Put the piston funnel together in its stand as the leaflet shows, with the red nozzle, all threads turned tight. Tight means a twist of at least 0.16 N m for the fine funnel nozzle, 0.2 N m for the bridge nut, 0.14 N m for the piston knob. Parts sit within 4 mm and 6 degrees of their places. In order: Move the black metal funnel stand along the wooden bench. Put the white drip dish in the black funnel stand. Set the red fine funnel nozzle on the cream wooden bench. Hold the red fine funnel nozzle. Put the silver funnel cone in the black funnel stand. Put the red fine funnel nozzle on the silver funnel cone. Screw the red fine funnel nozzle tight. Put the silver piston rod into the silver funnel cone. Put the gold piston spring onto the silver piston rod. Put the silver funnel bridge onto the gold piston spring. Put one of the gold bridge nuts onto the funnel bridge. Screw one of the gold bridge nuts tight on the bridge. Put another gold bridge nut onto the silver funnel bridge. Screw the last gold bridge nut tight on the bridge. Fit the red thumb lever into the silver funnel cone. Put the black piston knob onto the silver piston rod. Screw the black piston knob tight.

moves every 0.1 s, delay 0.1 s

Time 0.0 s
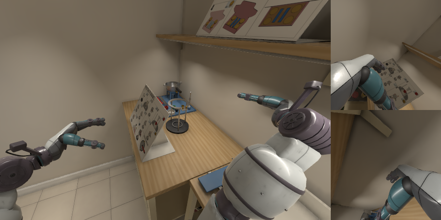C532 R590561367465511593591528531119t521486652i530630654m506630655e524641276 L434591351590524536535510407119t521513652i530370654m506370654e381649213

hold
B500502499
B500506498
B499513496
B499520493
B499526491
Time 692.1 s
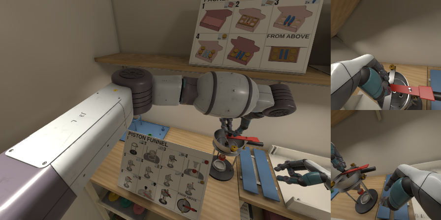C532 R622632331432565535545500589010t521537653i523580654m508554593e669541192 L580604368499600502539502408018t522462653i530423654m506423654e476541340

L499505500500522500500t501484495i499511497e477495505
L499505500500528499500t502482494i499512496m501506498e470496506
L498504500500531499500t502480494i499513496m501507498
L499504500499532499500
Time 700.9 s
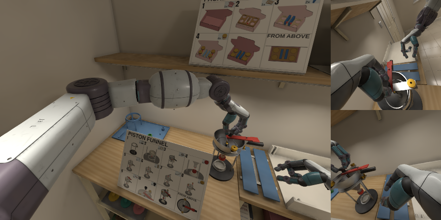C532 R622632331432565535545500589010t521537653i523580654m508554593e669541192 L579604367501600500402501479022t523464652i530422655m506422654e441548344

L501502500500462500500
L501500501501460501500i500498500m500497500
L501499500501458501500
L502501499501458501500
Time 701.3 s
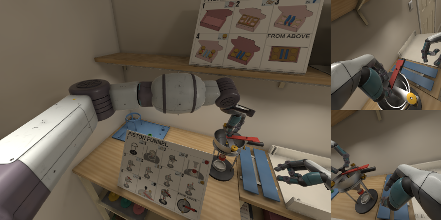C532 R622632331432565535545500589010t521537653i523580654m508554593e669541192 L580603368501600500426501433027t522466653i530419654m506419654e443550344

L502501499501458501500
L501501501501457502500e542494497
L500501501501457502500t499501500i500499500e545487495
L501500501500458502500e547487494
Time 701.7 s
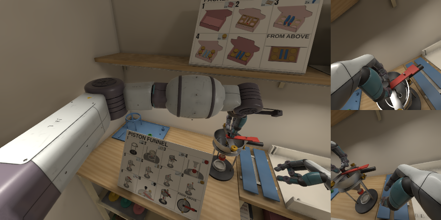C532 R622632331432565535545500589010t521537653i523580654m508554593e669541192 L580604368502600501477501403028t522466653i530418654m506417654e456549344

L501500500500461502500
L500501499500466503500
L500500499500478503500
L500500500500490502500
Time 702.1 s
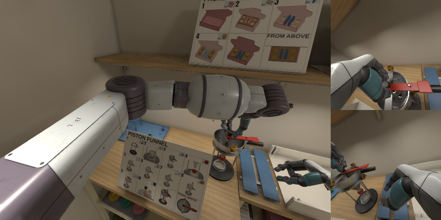C532 R621632331432565535545500589010t521537653i523580654m508554593e669541192 L580603368501600501531501405030t521467653i530417654m506417654e472547341

L499500500
hold
hold
hold
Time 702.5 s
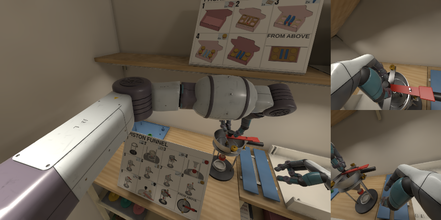C532 R622632331432565535545500589010t521537653i523580654m508554593e669541192 L580603368500600502539502408030t521467653i530417654m506417654e476548340

Lt500498500i500501500m500502500
Lt500496500i500504500m500505500
hold
Lt500497500i500504500m500505500
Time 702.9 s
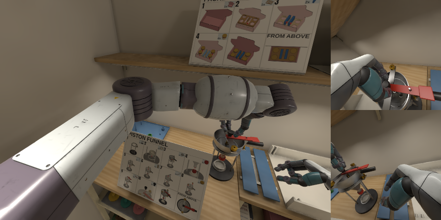C532 R622632331432565535545500589010t521537653i523580654m508554593e669541192 L580603368499600502539502408027t522465653i530418654m506419654e476548340

Lt500497500i500504500m500505500
Lt500502500i500504500m500501500
Li500504500m500499500
Lt500494499i500502499m500502499
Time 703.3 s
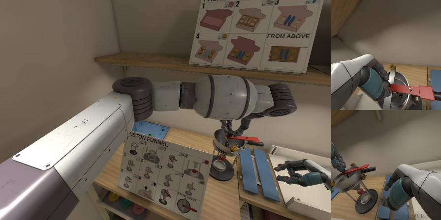C532 R622632331432565535545500589010t521537653i523580654m508554593e669541192 L580603368499600502539502408021t522464653i530423655m506423655e476548340

Lt501485497i499505498m500505498
Lt501487497i499504498
hold
Lt501489497i500507498
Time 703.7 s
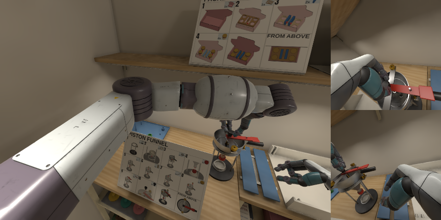C532 R622632331432565535545500589010t521537653i523580654m508554593e669541192 L580603368499600501539502408019t522462653i530423654m505424654e476548340

L500501500t501487497i500509498m501506498
L500502500
L500504500500503500500
L500505500500511500500t501485496i500509497m500506498e489497502
L500506500500519500500t501483495i500511497m500507498e480496504
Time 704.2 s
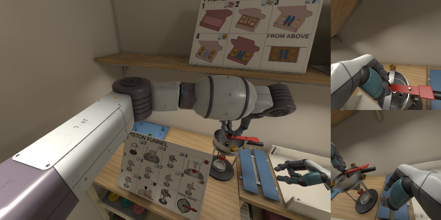C532 R622632331432565535545500589010t521537653i523580654m508554593e669541192 L580604368499600502536502407018t522462653i530423654m506424654e475548341

L500506500500526500500t501480494i500512496m500507497e472497506
L499506500500531499500e467499507
L499505500499533499500
L499505500499533499500
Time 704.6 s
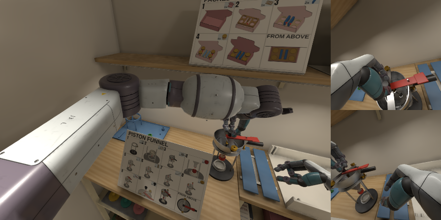C532 R622632331432565535545500589010t521537653i523580654m508554593e669541193 L580604368500600502499502400017t522462653i530424654m505424654e466545343

L499505500499533499500
L499505500500533499500e467505502
L499505500500532499500e469504501
L499505500499532499500e472506501
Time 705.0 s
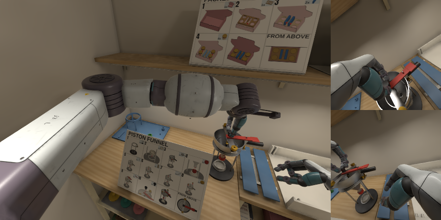C532 R622632331432565535545500589010t521537653i523580654m508554593e669541193 L580604368500600502455502411017t522462653i530424654m505424654e453546344

L499505501499533499500e475509501
L499505502499533499500e478510500
L499505502499532499500e483511499
L500505501499532499500e488512499
